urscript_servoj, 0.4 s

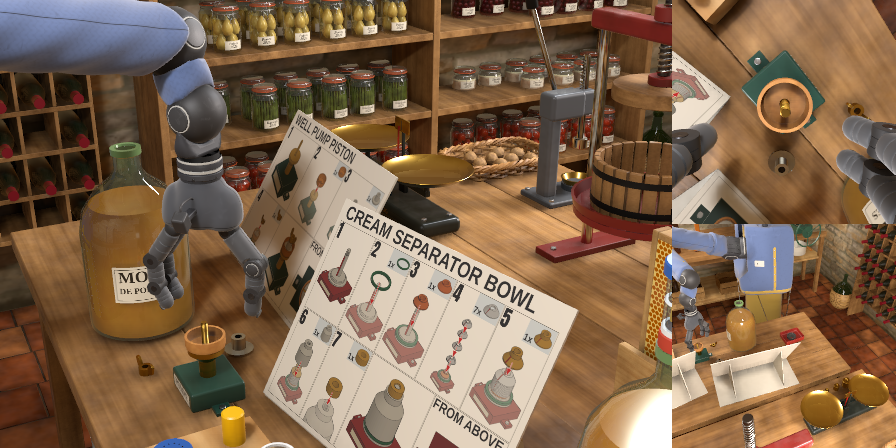R joints 133 51 -135 106 -74 22 -15, 723 -435 146, -1 1 -100, -89 46 2, 101, tips 0 -67 177, 15 57 178, -15 56 178. Torso joints 518. Base. Camera 699 -1612 729, 16 91 -38, 98 -18 -2
servoj([2.3167, 0.8927, -2.3588, 1.8418, -1.2927, 0.3926, -0.2665])
rq_move(86)
set_thumb([0.000, -0.067, 0.177])
set_index([0.015, 0.057, 0.178])
set_middle([-0.015, 0.056, 0.178])
set_torso([0.518])
set_base([0.000, 0.000, 0.0000])

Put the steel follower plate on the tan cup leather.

servoj([2.2632, 0.8082, -2.3201, 1.8001, -1.2798, 0.4351, -0.3056])
rq_move(137)
set_thumb([0.000, -0.052, 0.177])
set_index([0.015, 0.039, 0.167])
set_middle([-0.015, 0.037, 0.164])
set_base([0.000, 0.000, -0.0003])
